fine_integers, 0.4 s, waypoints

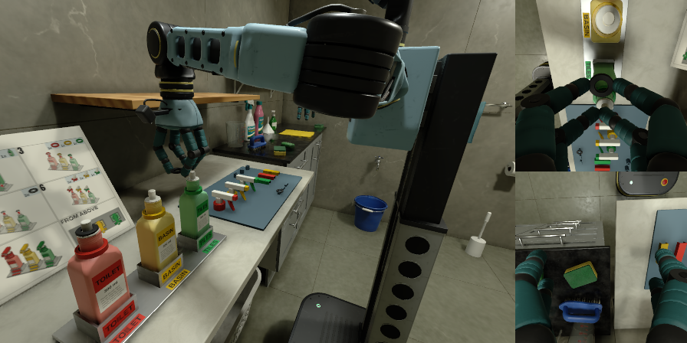R 348 -347 255, 0 0 -100, 0 100 0, 112, tips 19 -66 131, 19 66 131, -19 66 131, -19 -66 131. L 401 441 218, 0 -1 -100, 100 3 0, 21, tips 19 19 131, 19 -19 131, -19 -8 129, -19 4 129. Base. Camera 70 795 376, 39 -86 -34, -90 -43 4
34773,-34683,25496,4,-31396,-25,11170,1858,-6585,13116,1857,6570,13121,-1857,6570,13121,-1857,-6569,13121,40057,44132,21758,21785,22558,-132,2109,1874,1879,13055,1857,-1851,13077,-1857,-822,12892,-1857,393,12918,0,0,0

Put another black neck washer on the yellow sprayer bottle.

34779,-34671,25498,4,-31403,-8,11170,1858,-6583,13116,1857,6567,13122,-1857,6567,13123,-1857,-6567,13122,40702,48483,21542,21823,22609,46,613,1875,1222,12869,1857,-572,12635,-1857,-118,12584,-1857,-341,12564,-3,4,0
